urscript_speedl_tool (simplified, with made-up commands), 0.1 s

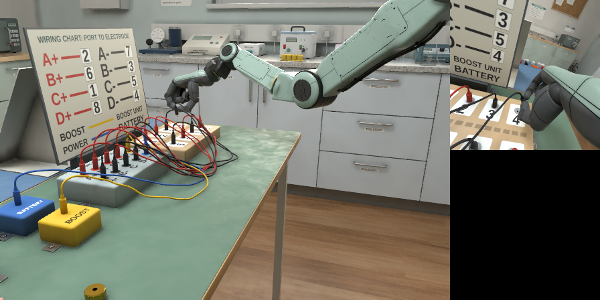R -161 278 1291, -33 92 -21, -85 -19 50, 0, tips 22 43 130, 24 68 131, 8 54 76, -14 52 67. Base. Camera 1084, 0 30 95, 100 -1 0

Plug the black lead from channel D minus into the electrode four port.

speedl(in_tool([0.006, -0.003, 0.012, 0.04, 0.68, 0.61]), a=5)
rq_move(254)
set_thumb([0.000, 0.000, 0.000])
set_index([0.000, 0.000, 0.000])
set_middle([0.000, 0.000, 0.000])
set_ring([0.000, 0.000, 0.000])
set_base([0.000, 0.000, 0.00])
